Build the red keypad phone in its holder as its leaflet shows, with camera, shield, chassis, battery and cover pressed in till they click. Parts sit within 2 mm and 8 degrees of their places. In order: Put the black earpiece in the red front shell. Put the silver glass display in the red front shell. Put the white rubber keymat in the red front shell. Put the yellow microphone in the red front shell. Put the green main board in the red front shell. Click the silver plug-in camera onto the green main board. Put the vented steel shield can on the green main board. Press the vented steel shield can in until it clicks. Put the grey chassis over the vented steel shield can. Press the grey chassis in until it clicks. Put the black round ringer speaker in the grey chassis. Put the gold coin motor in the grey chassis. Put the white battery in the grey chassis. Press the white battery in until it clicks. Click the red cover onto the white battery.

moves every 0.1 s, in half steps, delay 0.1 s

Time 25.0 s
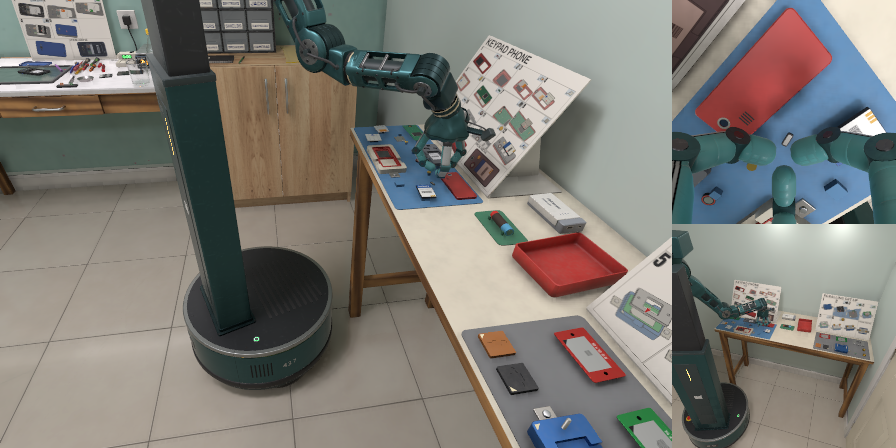C536 R562614457500600500411500454015t500484637i513508637m486508637e492553487

R496500501500464500500
R498500498500464500500
R498502498502466500500
R498502498502466500500
R498504500500466500500
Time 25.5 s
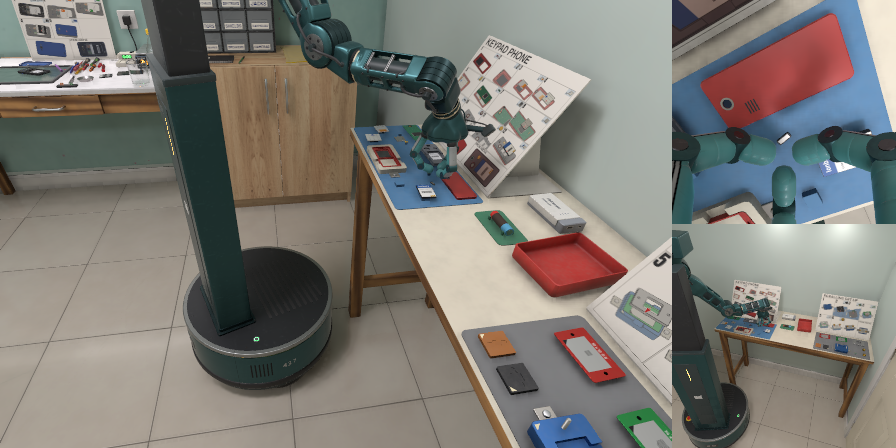C536 R561615457500600500430500429015t500484637i514508637m486508637e495550484

R498504502500466500500
R498504502500466502500
R500502500500466502500
R500500500500468500500
R500500500500478500500
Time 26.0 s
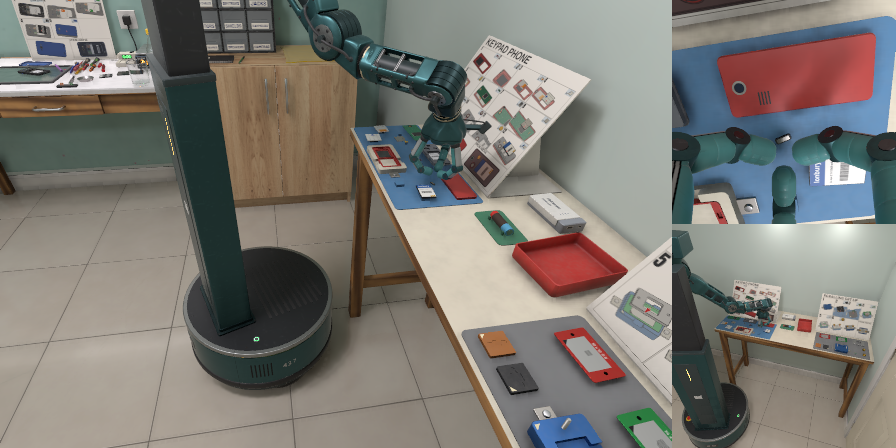C536 R561616457500600500455500411015t500484637i514508637m486508637e500545480

hold
hold
hold
R498518500
R498534500
R500536500
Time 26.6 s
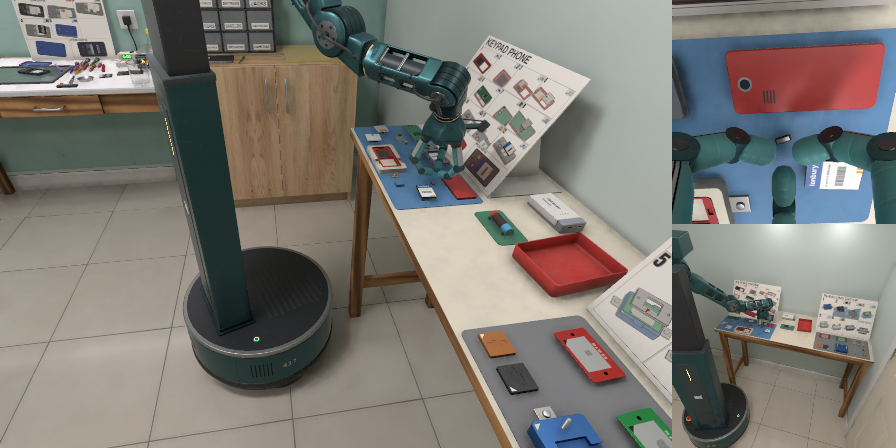C536 R561617457500600500461500408015t500484637i514508637m486508637e502543479

R502524500
R500512500
R500504500
hold
hold
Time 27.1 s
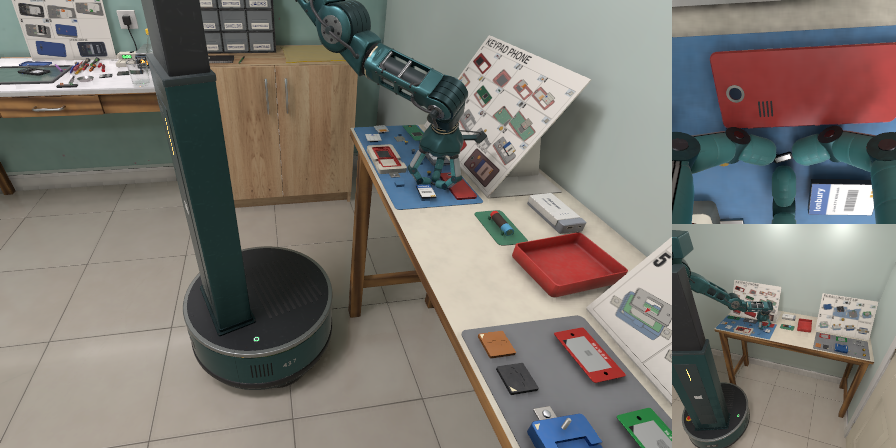C536 R561622457500600500461500408015t500484637i514508637m486508637e504540477

Rt500503500i498499500m503498500
Rt500505500i496497500m505497500
Rt500505500
Rt500505500i496497500m505497500
Rt500505500i495497500m505497500
Rt500501499i497499498m503499498
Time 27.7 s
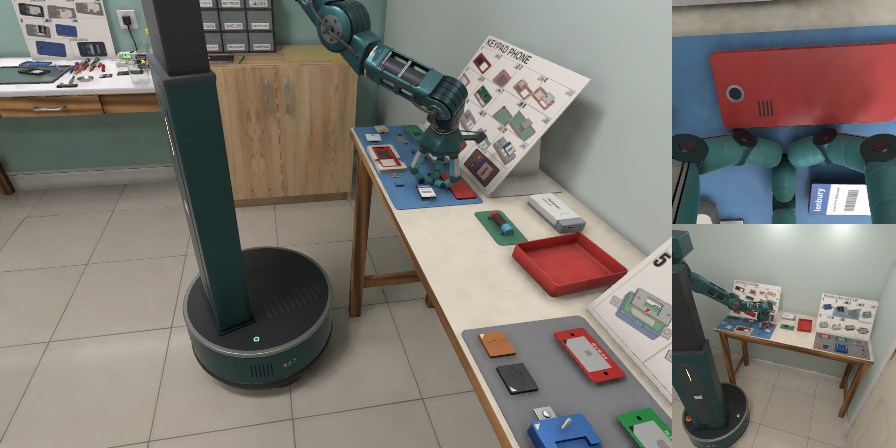C536 R561622457500600500461500408007t500489637i511506637m490506637e504540477

Rt500502497i496498496m504498496
hold
hold
hold
R500492500
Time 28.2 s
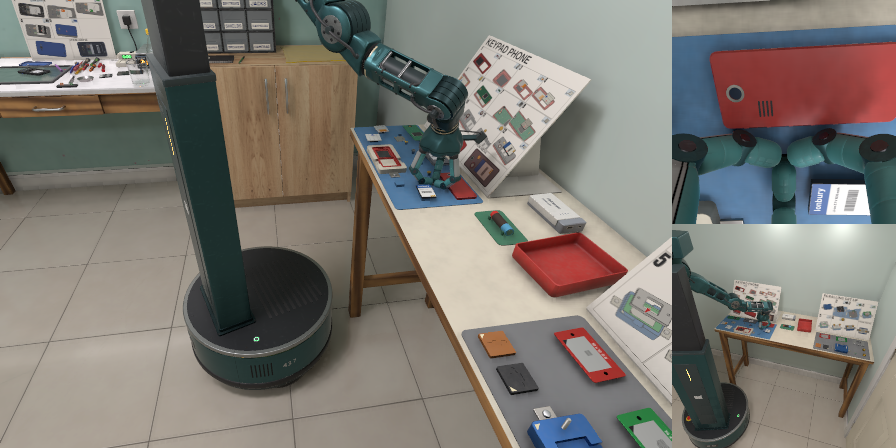C536 R560622457500600500461500408006t500488637i510506637m491505637e504540477

R498486500500502500500
R496486499500514500500
R490490500500530500500
R484490498500538500500
R480488499500540500500
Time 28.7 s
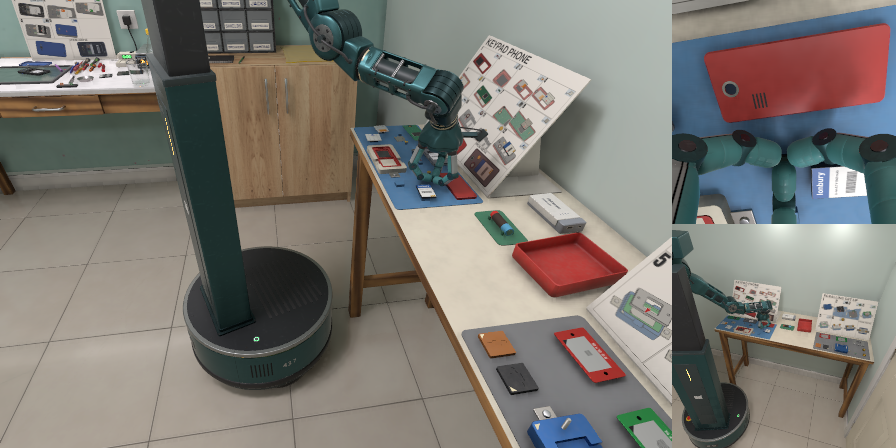C536 R560620457500600500452500412006t500488637i510506637m491505637e500545480

R479490497500538500500
R479494497500538500500
R477498497500538500500
R477500497500538500500
R477500497500540500500
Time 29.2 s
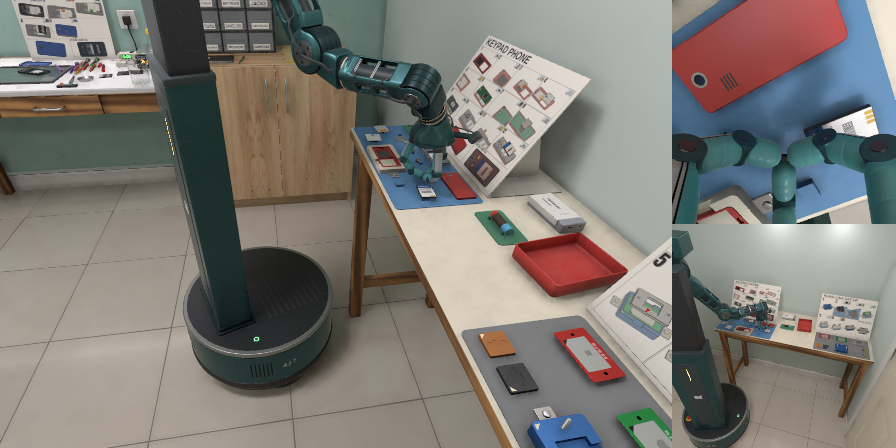C536 R554618456500600500422500437006t500488637i510506637m491505637e489554485

R477500495498540500500
R477500495498538500500
R477500495500538500500
R477500497500538500500
R477502497500538500500
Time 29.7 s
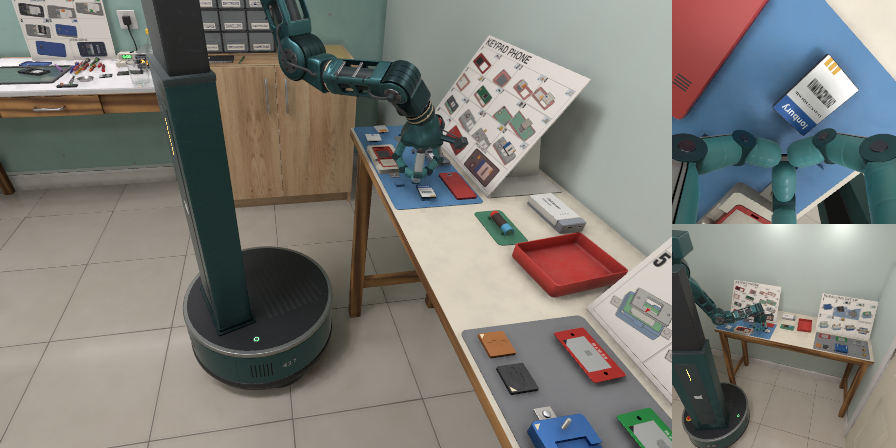C536 R548618456500600500407500464006t500488637i510506637m491505637e481559491

R477502497500538500500
R477502497498538500500
R477504497498538500500
R479506497500538500500
R483506497500538500500
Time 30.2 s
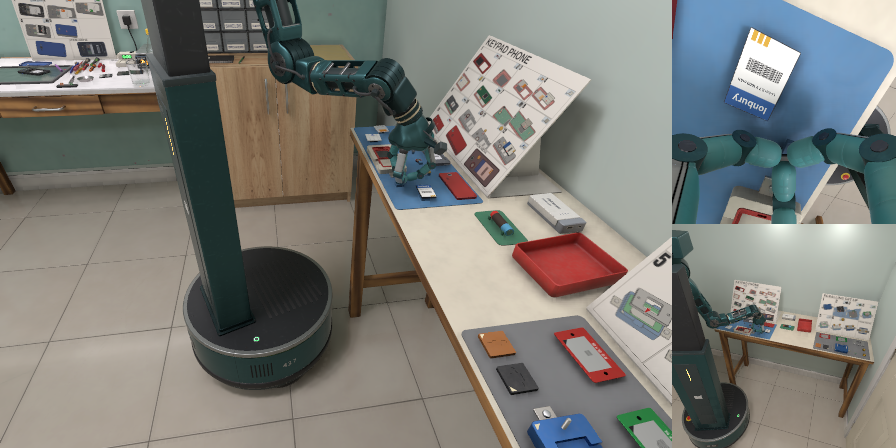C536 R542618455500600500400500501006t500488637i510506637m491505637e474563497

R488506498500536500500
R492508501498522500500
R496510501
hold
R500502500500500500500
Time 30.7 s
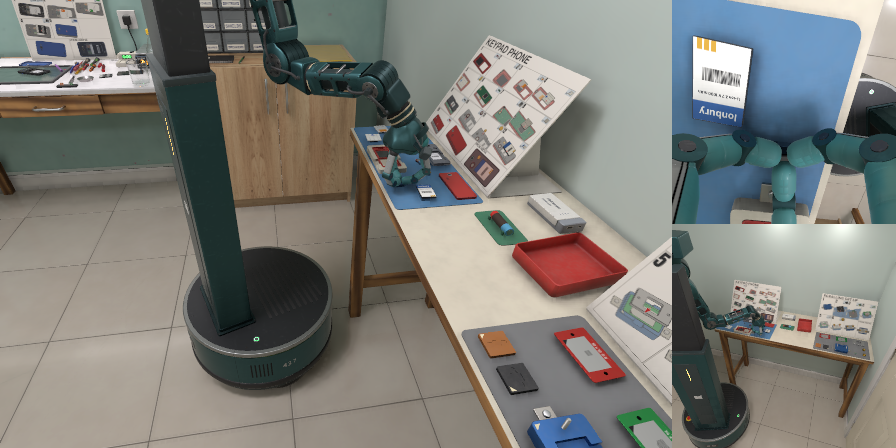C536 R539620454500600500402500521006t500488637i510506637m491505637e471564500

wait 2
R500500500t500502499i498499499m501499499
Rt500501500i499500500m501500500
Rt500499500i501501500m499501500
Rt500498500i502501500m498501500
Rt500497500i503502500m497502500
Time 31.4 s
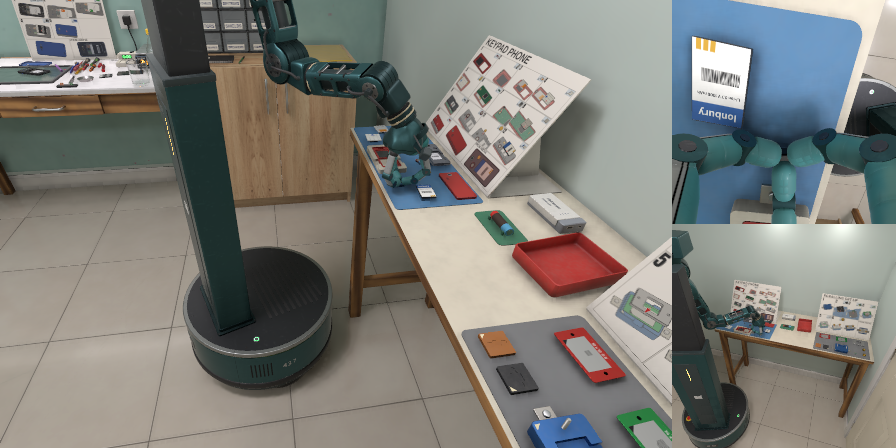C536 R540620454500600500402500521007t500488637i511506637m490506637e471564500

Rt500496500m496502500
hold
hold
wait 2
R500498500
R500492500
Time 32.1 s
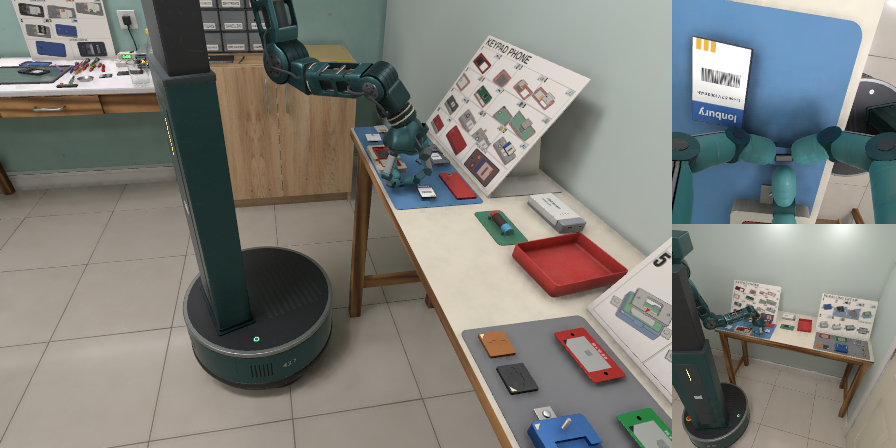C536 R540620454500600500402500521015t500484637i514508637m486508637e471564500

R500490500500492500500
R500490500500478500500
R500492500500468500500
R500492502500464500500
R500494502500464500500
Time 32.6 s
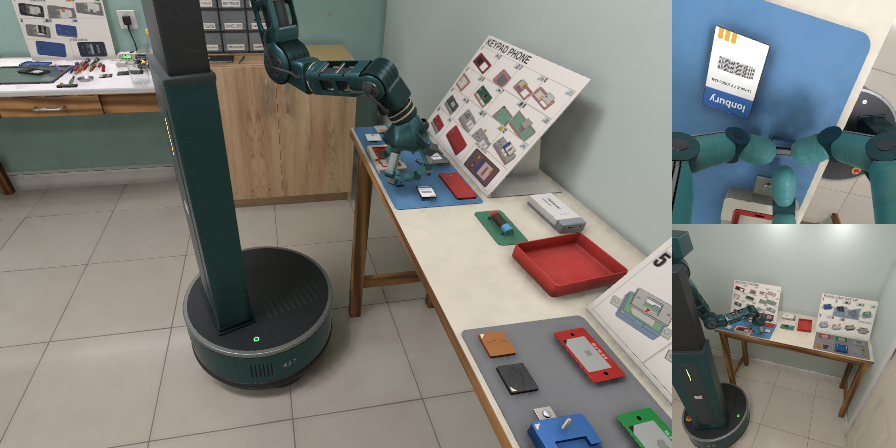C536 R540618454500600500400500506015t500484637i514508637m486508637e471564499

R498494502502464500500
R498494502502464500500
R500494502500464500500
R500494500500464500500
R500492500500464502500
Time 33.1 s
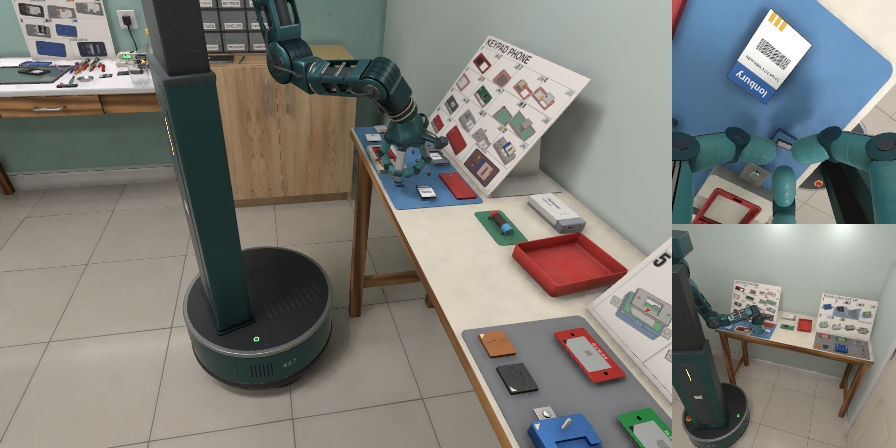C536 R540617455500600499404500473015t500484637i514508637m486508637e473563495

R500492502500464500500
R500492502500464500500
R498494502502464500500
R498494502500462500500
R498494502500462500500
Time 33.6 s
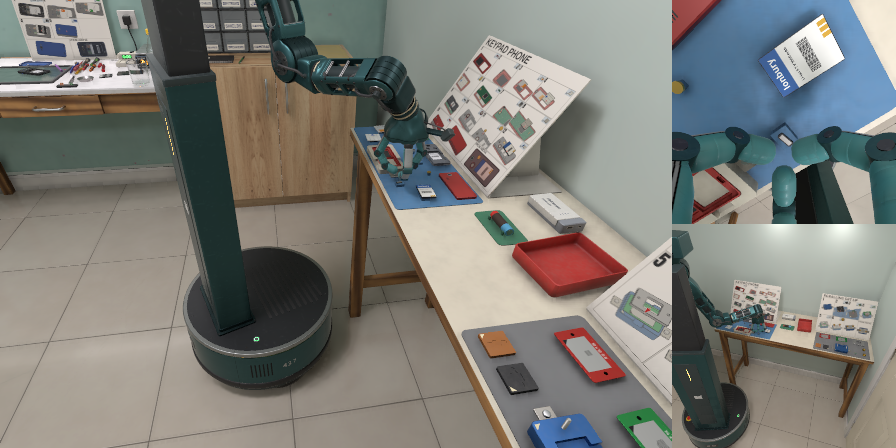C536 R539615455501600500417500444015t500484637i514508637m486508637e477561492

R500494502500464502500
R500494500500472502500
hold
R500498500
hold
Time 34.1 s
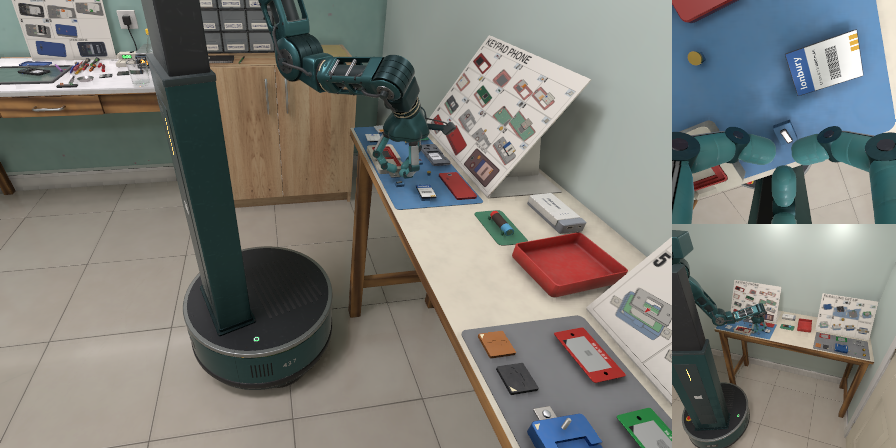C536 R539614456500600499432500426015t500484637i514508637m486508637e480559489

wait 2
R500518500500498500500
R500534500
R498536500500498500500
R498526500
hold
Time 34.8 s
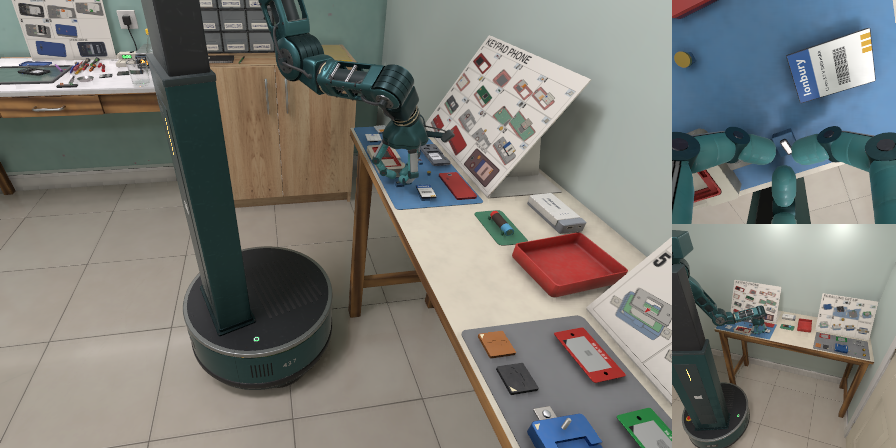C536 R539619456500600500433499426015t500484637i514508637m486508637e480559488

R500504500
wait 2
Rt500504499i497498499m503498499
Rt500506499i495497499m505497499
Rm505497500
Rt500505500i496498500m504498500
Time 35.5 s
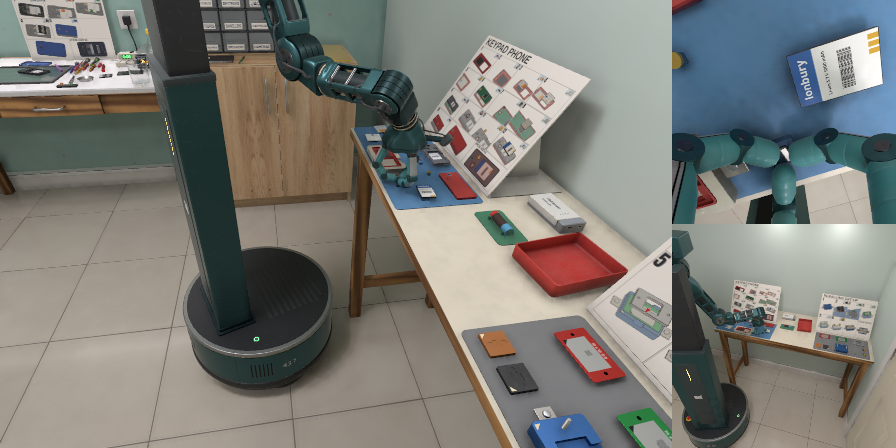C536 R539620456500600499433500425008t500488636i510506636m489506636e480559488

Rt500499500i499500500m501500500
Rt500502498i497498497m503498497
Ri496498496m504498496
hold
hold
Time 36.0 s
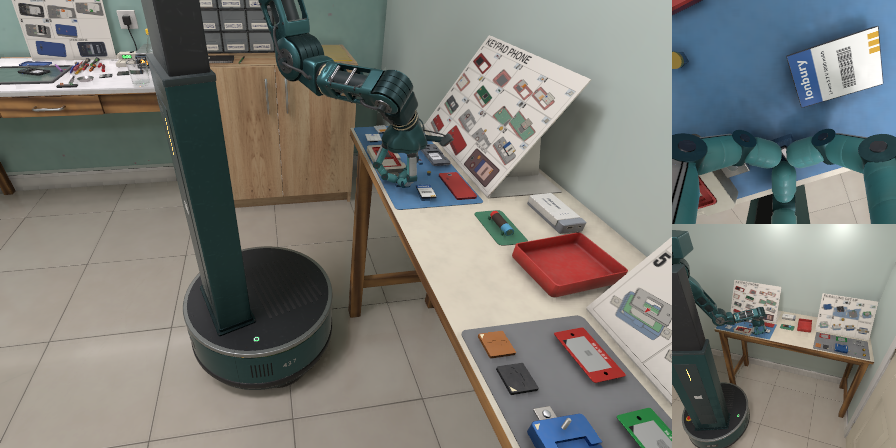C536 R539621456500600499433499425007t500489636i510506636m490506637e480559488

R500492500
R499480504
R495468523500504500500
R493464548500506500500
R487474575500508500500
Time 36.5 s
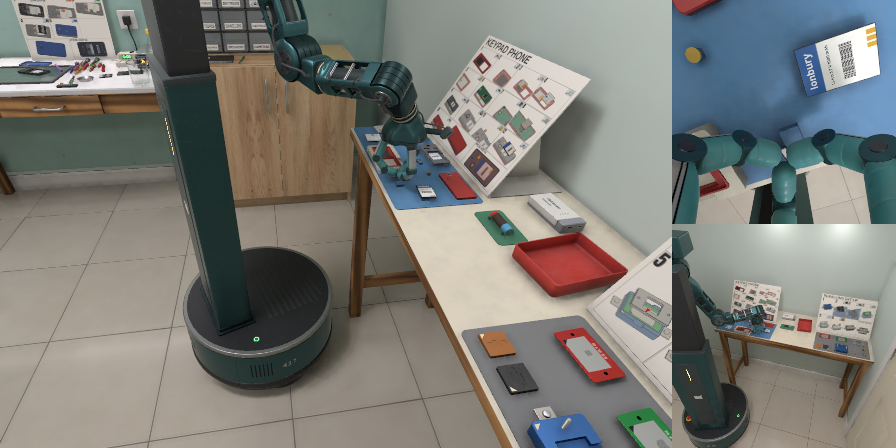C536 R539616458500600499432500427007t500488636i510506636m490506637e479560490

R482490596500510500500
R480500606500510500500
R480500608502510500500
R482500606502508500500
R483504600500508500500
